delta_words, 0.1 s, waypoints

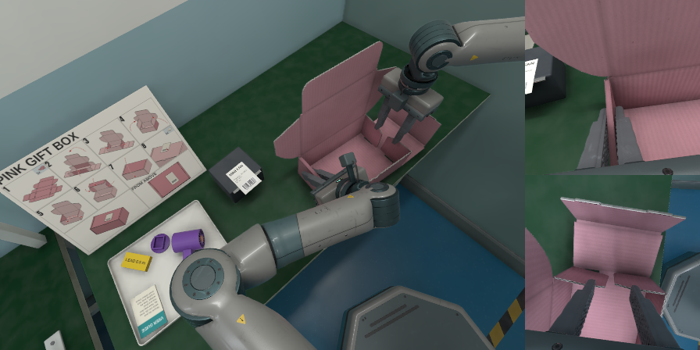R 286 593 443, -1 100 1, 55 1 -83, 54. L 59 635 344, -42 64 64, 83 0 55, 10. Base. Camera 1441, -10 87 48, 99 12 0

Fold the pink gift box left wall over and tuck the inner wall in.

R down 8 tipnear 1 open 1 L left 4 down 26 tipaway 0 close 2 B500500500
